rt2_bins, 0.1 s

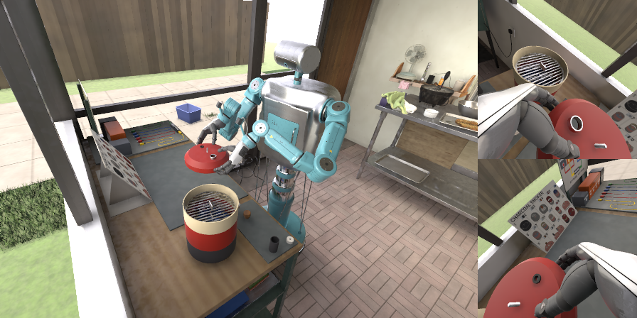R 509 -142 287, 68 53 -52, 27 -83 -49, 80, tips 15 -1 125, 21 94 125, 4 94 125. L 550 0 286, 32 -79 -52, -65 -58 48, 80, tips 15 1 125, 21 -94 125, 4 -95 125. Base. Camera 1073 640 832, -59 -59 -55, -73 69 5

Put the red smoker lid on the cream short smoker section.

0 132 142 133 128 128 128 82 128 128 128 128 128 128 128 128 128 132 142 133 128 128 128 82 128 128 128 128 128 128 128 128 128 128 128 128
